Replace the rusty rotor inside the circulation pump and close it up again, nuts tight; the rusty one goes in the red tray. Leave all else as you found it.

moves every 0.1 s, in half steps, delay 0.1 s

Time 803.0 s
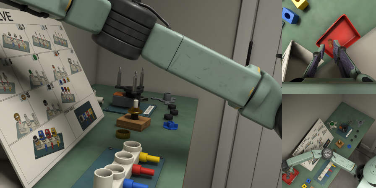C513 R435536331500600500415500447026e497498394

R602464480
R604476479
R608484481
R610490491
R609492503
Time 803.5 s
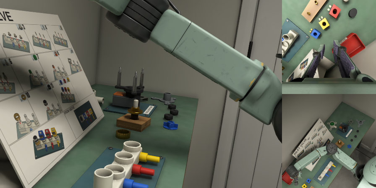C513 R462528326499600500416499446026e502491405

R604494524
R599498545
R584500567
R570502581
R550502594
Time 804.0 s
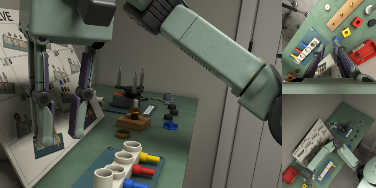C513 R487527337499600500415499447026e511489424

R533504602
R524506610
R518506613
R515506609
R515508609e582518577
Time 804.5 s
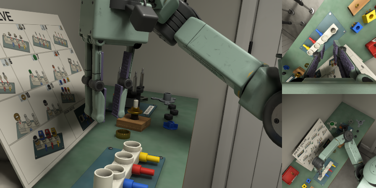C513 R494528365499600500415499447026e525497448

R516510613e597508573
R516508611e604502564
R514510611e603508556
R516510611e605504546
R515510609e602504536
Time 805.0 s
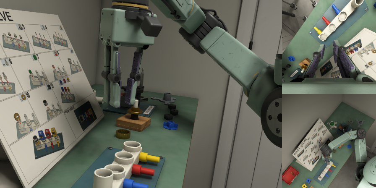C513 R498531394500600499415499447026e552499464

R516512611e603502528
R515514609e594506521
R515514607e590500511
R515514609e586500506
R515514605e574510506
